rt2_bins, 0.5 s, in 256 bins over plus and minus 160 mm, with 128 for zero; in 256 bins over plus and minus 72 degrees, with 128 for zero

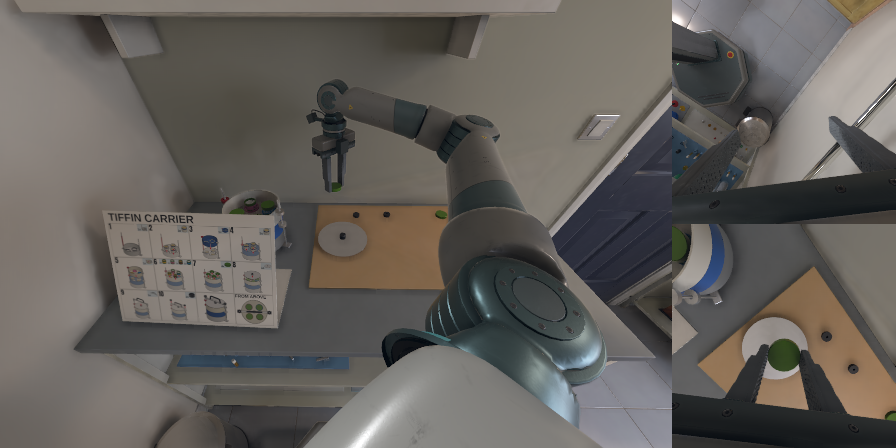R 573 -507 1066, -1 0 -100, -5 -100 0, 45. L 199 554 1194, 0 0 -100, 0 100 0, 128. Base. Head -45 41. Camera 112 -59 1460, 53 -53 -66, -70 -71 0

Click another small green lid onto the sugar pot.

0 194 198 127 128 128 126 185 128 128 128 128 128 128 0 128 128 128 128 128
